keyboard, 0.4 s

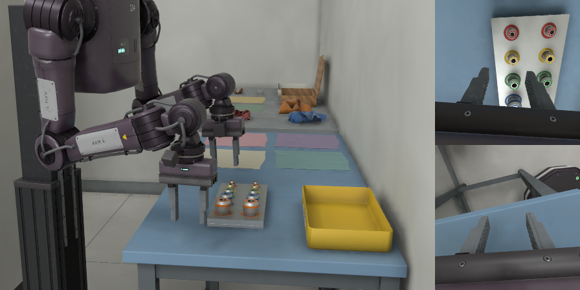R -58 400 1043, 0 100 -1, -97 1 26, 50. L 22 387 1430, 7 100 -2, 96 -7 -26, 50. Base. Camera 493, 0 23 97, 100 0 0

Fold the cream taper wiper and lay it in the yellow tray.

R> a4 r7 w83 L> a20 f2 s15 j2
